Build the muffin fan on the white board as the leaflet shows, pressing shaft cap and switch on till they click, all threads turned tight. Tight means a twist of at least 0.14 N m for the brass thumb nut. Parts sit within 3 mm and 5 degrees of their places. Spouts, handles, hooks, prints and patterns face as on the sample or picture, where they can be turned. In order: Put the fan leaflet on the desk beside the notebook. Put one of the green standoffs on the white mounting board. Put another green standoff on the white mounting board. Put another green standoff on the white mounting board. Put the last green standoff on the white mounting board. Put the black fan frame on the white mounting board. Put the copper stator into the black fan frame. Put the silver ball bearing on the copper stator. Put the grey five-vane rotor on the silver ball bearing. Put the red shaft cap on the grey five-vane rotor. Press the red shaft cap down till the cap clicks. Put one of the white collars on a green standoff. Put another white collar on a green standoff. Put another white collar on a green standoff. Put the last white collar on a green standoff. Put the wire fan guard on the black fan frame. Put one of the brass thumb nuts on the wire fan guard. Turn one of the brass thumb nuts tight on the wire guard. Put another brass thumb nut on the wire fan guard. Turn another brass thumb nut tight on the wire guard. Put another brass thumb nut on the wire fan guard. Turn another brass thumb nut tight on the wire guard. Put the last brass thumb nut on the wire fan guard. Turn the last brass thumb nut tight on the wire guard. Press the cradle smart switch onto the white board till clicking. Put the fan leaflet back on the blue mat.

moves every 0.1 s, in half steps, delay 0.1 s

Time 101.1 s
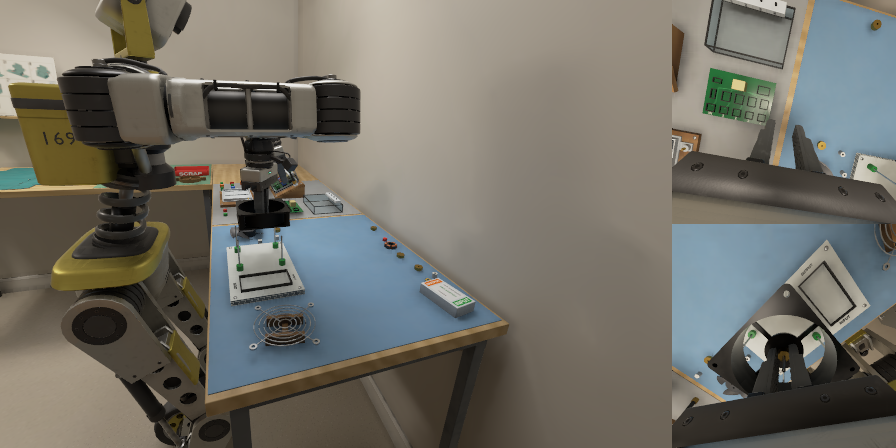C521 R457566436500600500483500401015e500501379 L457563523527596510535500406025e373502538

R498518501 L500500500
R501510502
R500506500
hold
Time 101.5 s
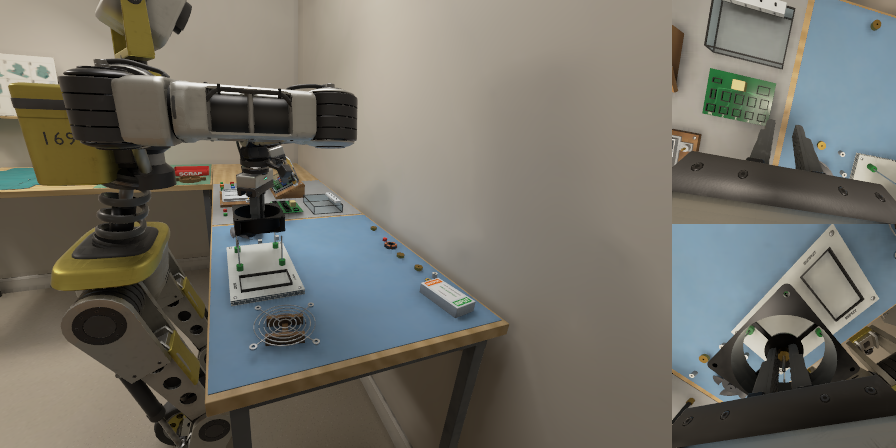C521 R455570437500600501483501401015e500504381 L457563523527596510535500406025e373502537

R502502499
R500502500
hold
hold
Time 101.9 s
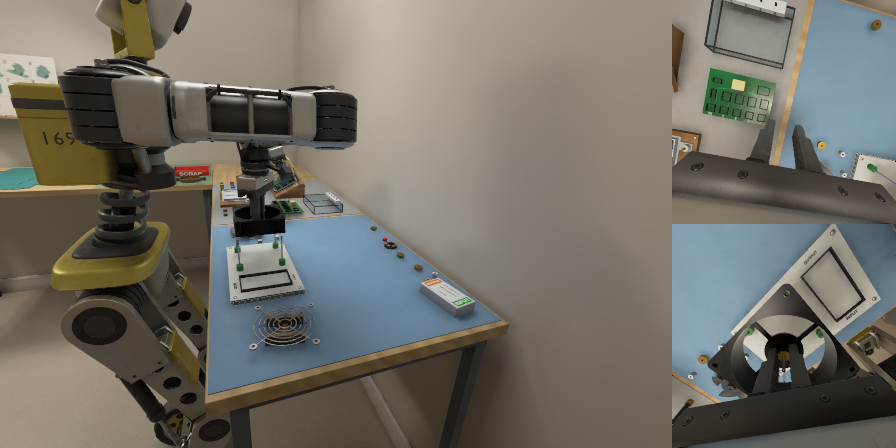C521 R455571437500600501483501401015e500504381 L457563523527596510535500406025e373502537

hold
R499504498
R497510497
R497514497
R498514501
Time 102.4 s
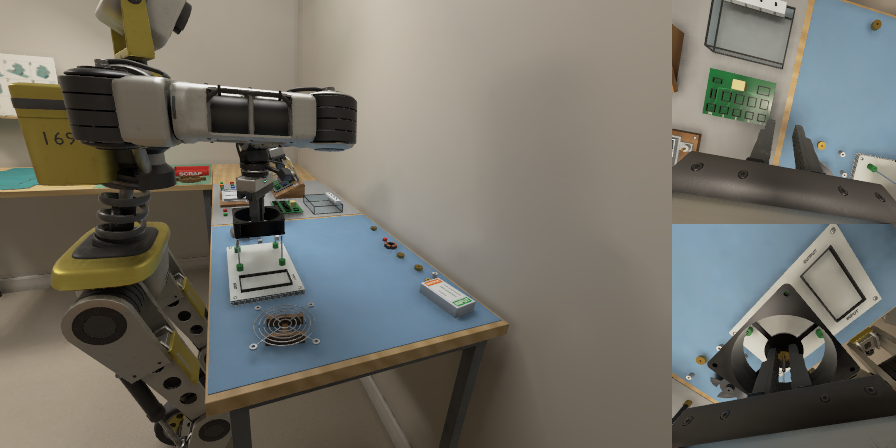C521 R454572436500600501483501401015e500505381 L457563523527596510535500406025e373502537

hold
hold
hold
R500512500
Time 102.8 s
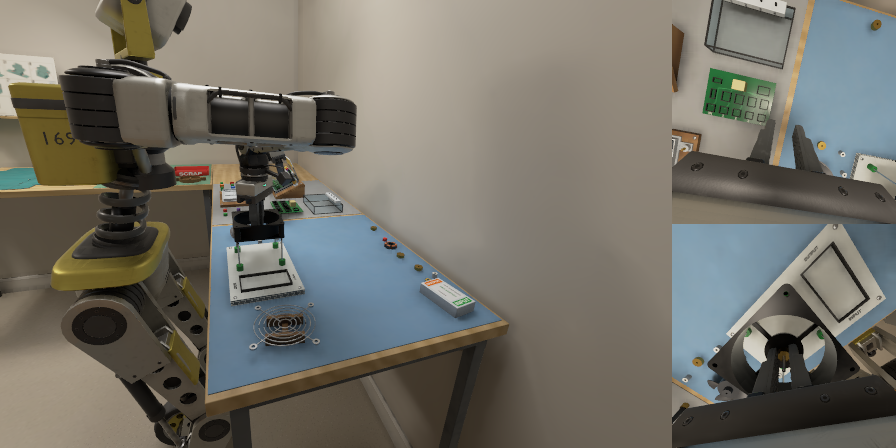C521 R454574436500600501483501401015e500506382 L457563523527596510535500406025e373502537

R500530500
R499546498e495520509
R500554500
R500550500
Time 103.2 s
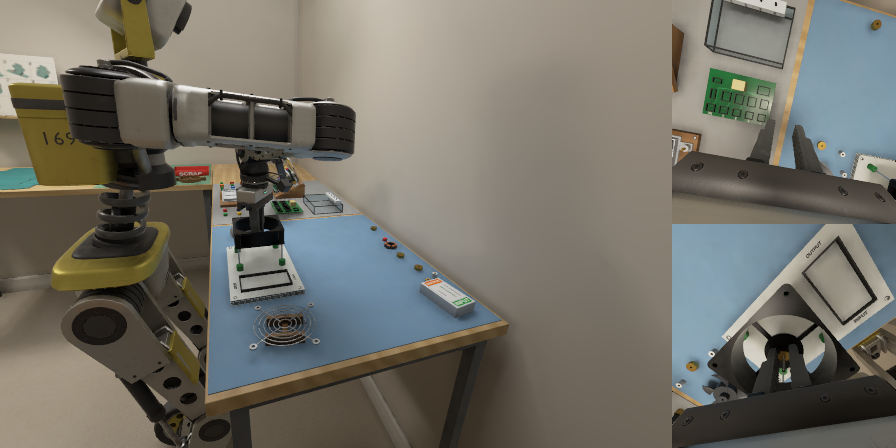C521 R454580436500600501483501401015e499509382 L457563523527596510535500406025e373503537

R500538500
R500526500
R500518500
hold
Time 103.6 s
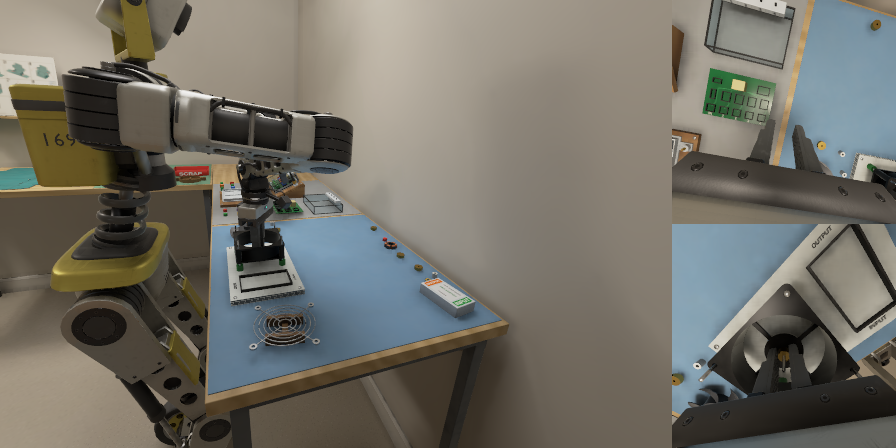C521 R454590436500600501483501401015e499514383 L457563523527596510535500406025e373503537

R500502500
hold
hold
R500502500500500500510 L516500491500504500530
R500498500 L536500481499512498500
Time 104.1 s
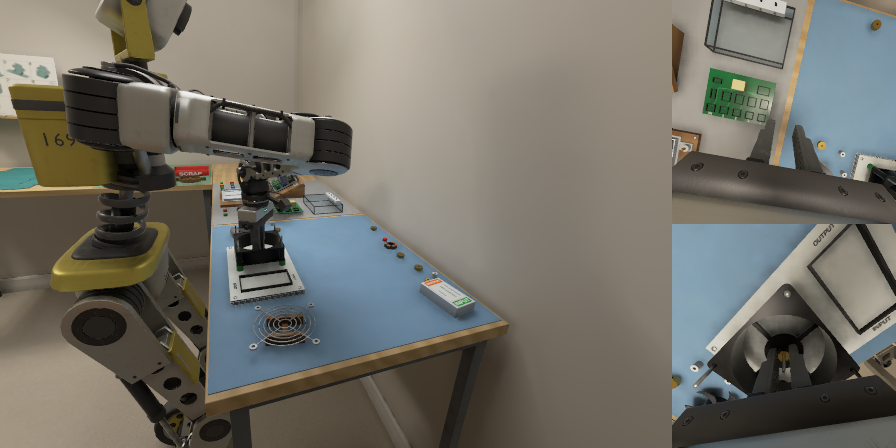C521 R454590436500600501483501401015e499514383 L457563523527596510535500406025e373503537

R500480500 L562504467497520497500e566476510
R500460500 L579510456494526496500e584466510
R502444499 L590514449496530495500e595470505
R505434496499500498500 L593516448495530493500
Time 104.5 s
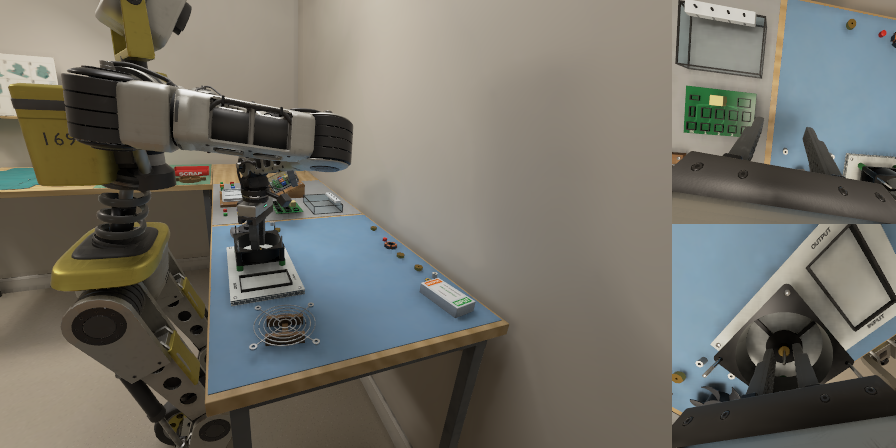C521 R454586436500600501483501401025e499512383 L469564516530595504523497403055e386498539

R522438480499500496500 L593520446495530493500
R543450461499500496500 L593520448496530491500
R563462443500500494500 L595520447496530491500
R573470430499500492500e513458404 L595520447496530491500
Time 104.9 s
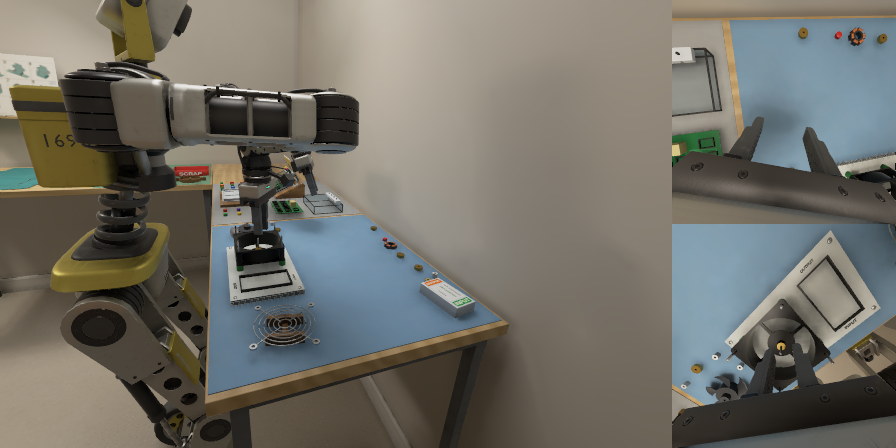C521 R459574432502600500483500401025e501504376 L489568505534594494500494400055e407496537

R578474421498500490500e506464392 L593520448497530488500
R578478419498500490500e498472387 L593522448497530488500
R577482418496500491500 L593524448497530488500
R577482418496500491500 L593522448497528486500
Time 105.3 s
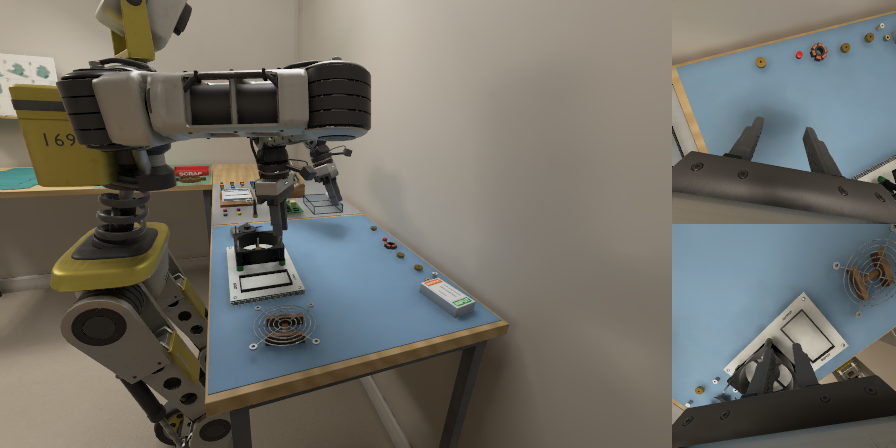C521 R475568416509600500484501401025e502497353 L508573493538591484478492403055e426499531

R575484414498500490500 L591524448499528486500
R573486413498500490500 L592524450499528486500
R570488412496500491500e453496392 L592526450499528486500
R570488410498500490500e443498404 L591526453500526485500
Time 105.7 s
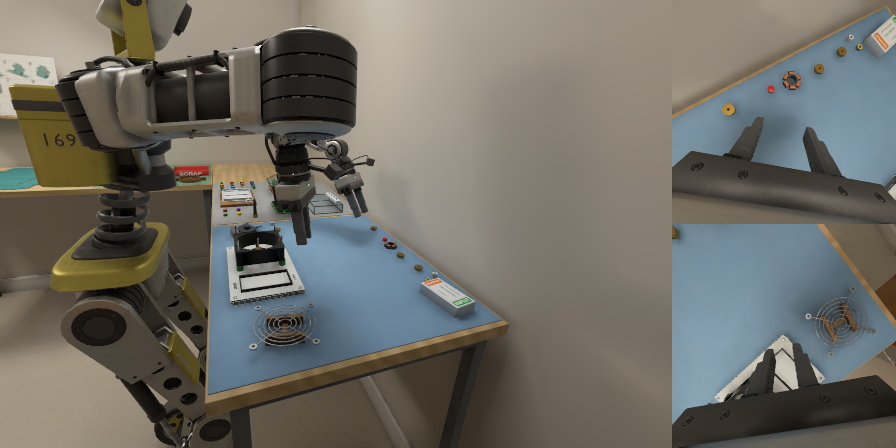C521 R490564397515599498484501401025e495495329 L528578482542587474457494410055e441507520

R567490409498500490500 L585526455500524485500
R566492407498500490500 L574526460500522485500
R564494406496500491500 L550524474500514489500
R560496407496500489500 L529520486500508494500
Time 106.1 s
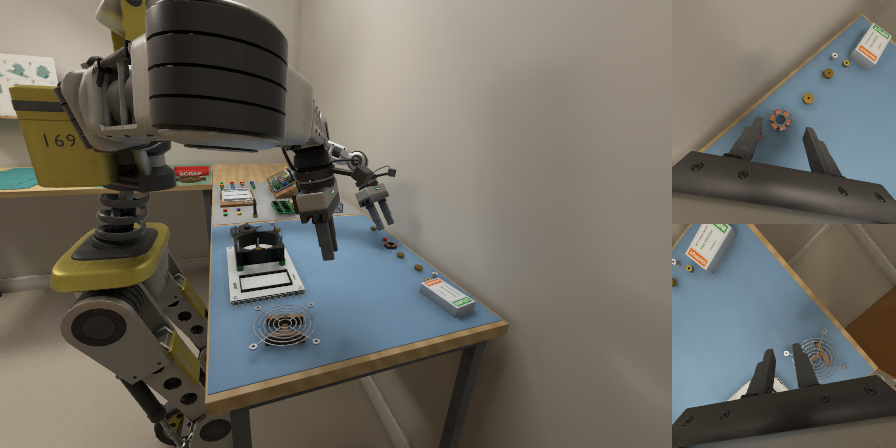C521 R506562375523597497484501401025e478498305 L547584470545582465440499420055e454520500

R549500418498500490500 L513514495
R537502436499500492500 L504510499
R525506460
R512506480
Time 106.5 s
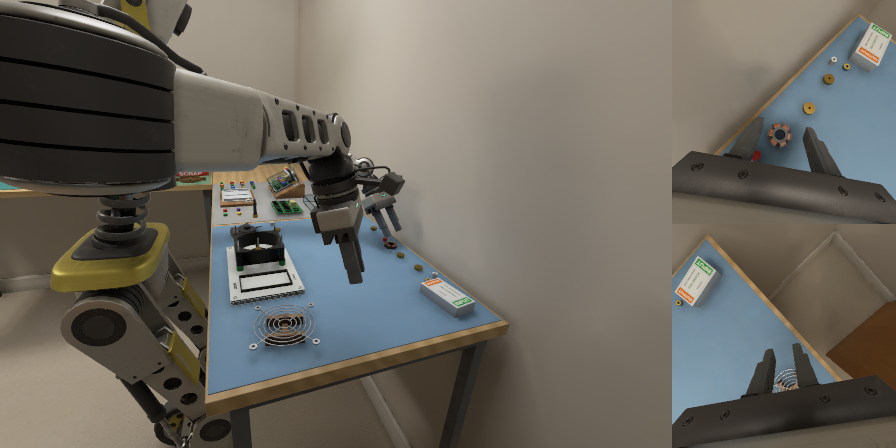C521 R515562360529596496484500401025e468501298 L550587469546581463438500422055e455522497

R503506492
R501502497
hold
hold
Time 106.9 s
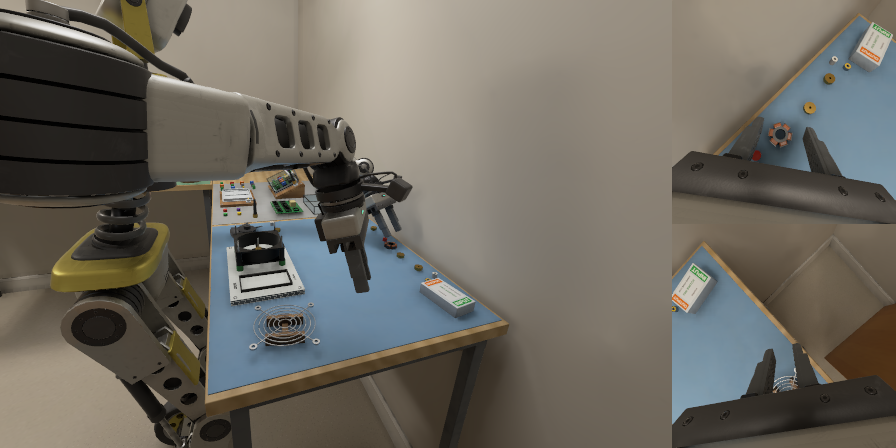C521 R517563357529596495484500401025e467502296 L550587469546581464438500421055e455522497

L501510502
L498524501500502500500
L497538499
L500542500
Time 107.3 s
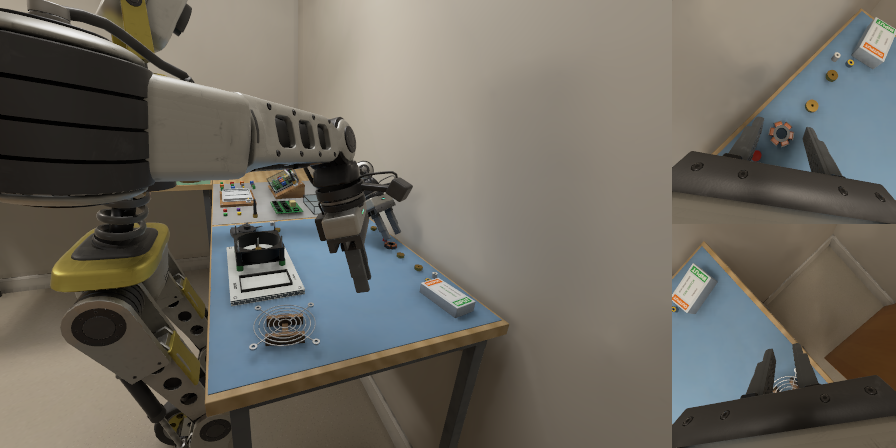C521 R517563357529595495484500401025e467502297 L549590469546581463437500422055e455524496

L500536500
L500524500
L500510500
hold
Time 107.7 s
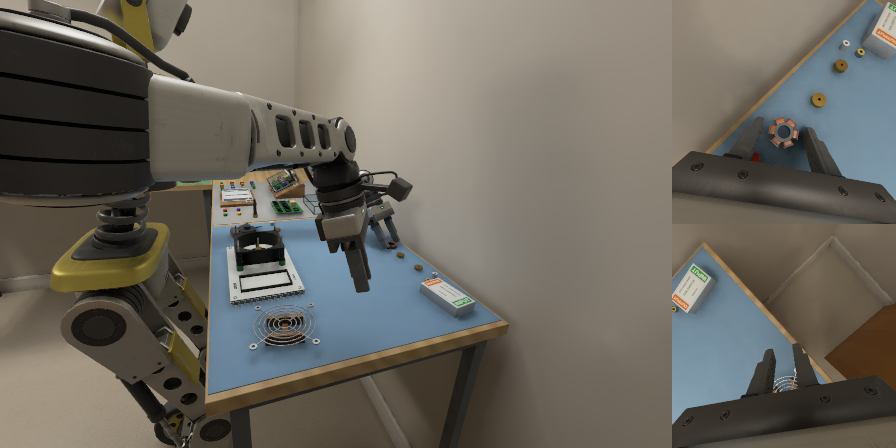C521 R517563357529595495484500401025e467502297 L549597469546581463437500422055e456528491

hold
L500500500500500500460
L500500500500500500460
L500500500500500500460
L500500500500500500490
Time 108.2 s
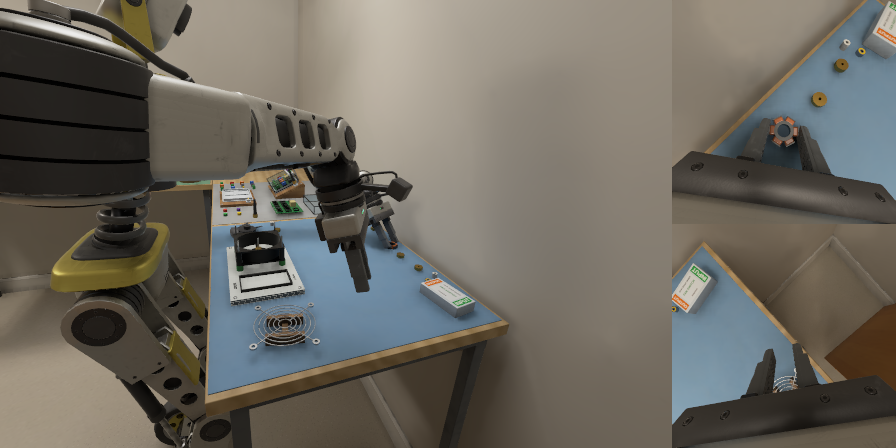C521 R517563357529595495484500401025e467502297 L549597469546581463437500422038e456529491

L500500500500500500490
L500500500500500500490
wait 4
L495486498500502500500
L484470493503506501500
L460462486503512503500
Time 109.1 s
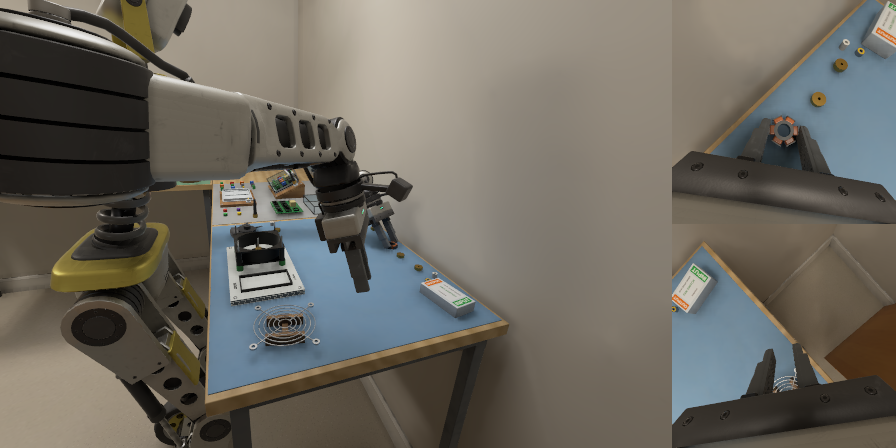C521 R517563357529596495484500401025e467502297 L549596469546581463437500422038e456528492

L435462477503520503500
L417464471506526504500
L406464464506530504500e465456563
L400468460504532505500e462458556
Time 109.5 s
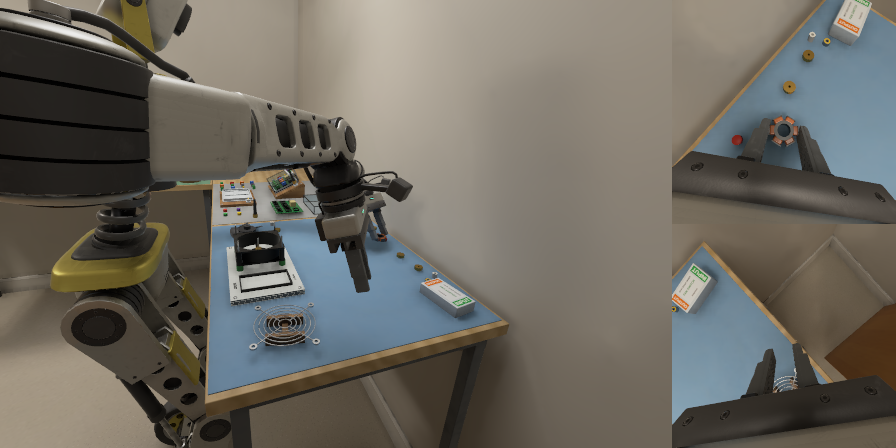C521 R517563357529596495484500401025e467502297 L537588465539583460427502431038e450520507

L398472461502534506500
L398476461502534506500
L398476461501534504500
L398476461501534502500
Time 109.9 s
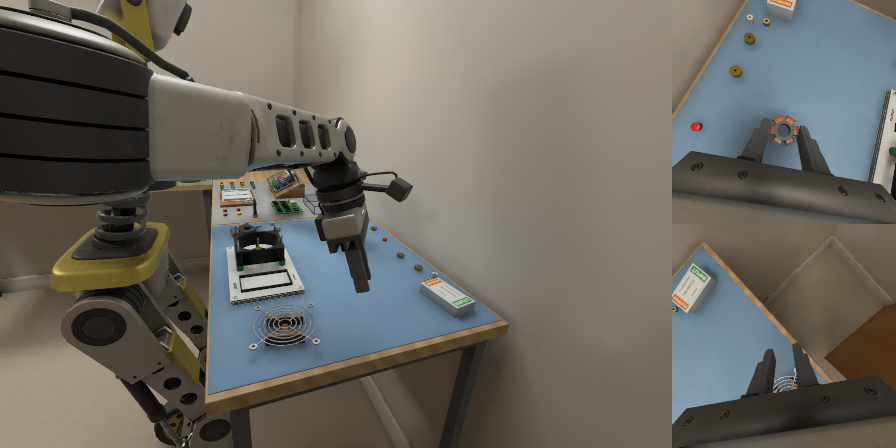C521 R517563357529596495484500401025e467502297 L515582457527585455413501450038e442513518

L398478461499536503500
L398480461499536503500
L398480461496534501500e472486522
L398482459496534500500
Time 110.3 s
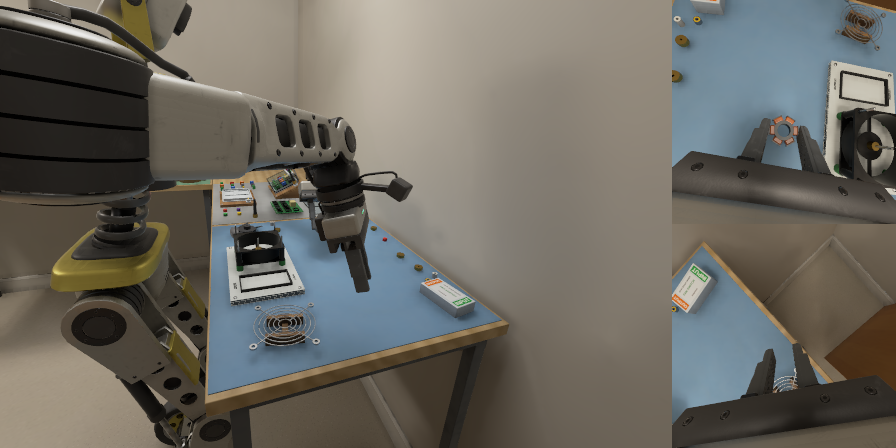C521 R517563357529596495484500401025e467502297 L493577449514586450404500473038e435510524

L398484459494534500500
L398486461494534500500
L399486463494534500500
L411492466494530500500
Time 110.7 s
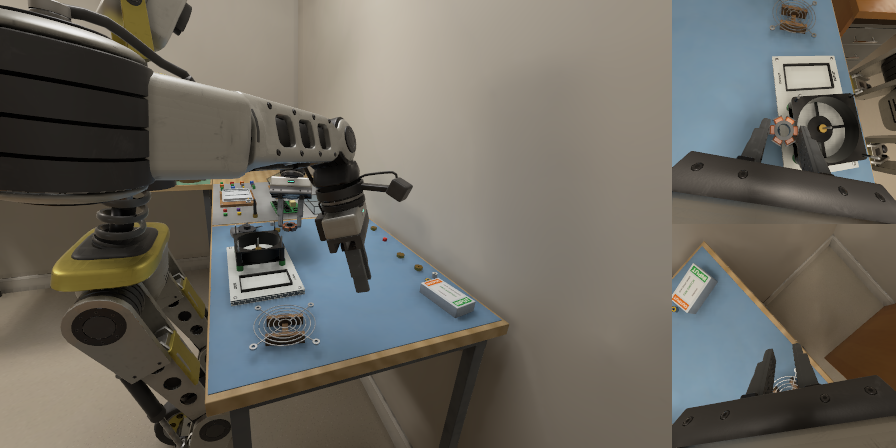C521 R517563357529596495484500401025e467501297 L471574441501584445400500497038e430509528

L427498473494522500500e491506504
L451506481494514500500e496502501
L477512490496508500500e498506501
L492514497
